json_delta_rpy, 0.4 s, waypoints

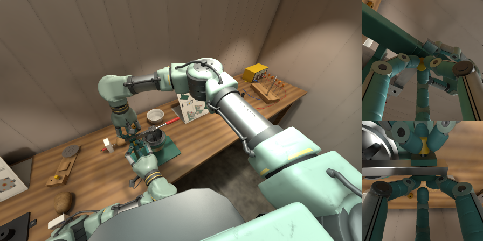R 532 80 214, 6 4 -100, 23 97 6, 9, tips 0 -12 146, 10 8 147, -11 6 146. L 469 64 205, 95 30 1, -28 87 40, 8, tips 0 10 145, 11 -7 145, -11 -6 146. Base. Head -17 45. Camera 104 -23 682, 67 -21 -71, -29 -96 0

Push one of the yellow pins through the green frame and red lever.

{"right": {"position": {"x": -4.9, "y": -0.3, "z": -0.6}, "rotation": {"roll": 0.0, "pitch": 0.3, "yaw": 0.1}, "grip": 0.09, "thumb": {"thumb_x": 0.0, "thumb_y": -4.0, "thumb_z": 1.0}, "index": {"index_x": 3.9, "index_y": -5.8, "index_z": -0.1}, "middle": {"middle_x": -0.3, "middle_y": 0.3, "middle_z": 0.2}}, "left": {"position": {"x": 9.8, "y": 3.6, "z": -0.1}, "rotation": {"roll": 0.0, "pitch": 0.0, "yaw": 0.1}, "grip": 0.09, "thumb": {"thumb_x": 0.0, "thumb_y": -20.0, "thumb_z": -12.0}, "index": {"index_x": -24.9, "index_y": 14.9, "index_z": -17.9}, "middle": {"middle_x": 26.0, "middle_y": 15.9, "middle_z": -20.0}}}
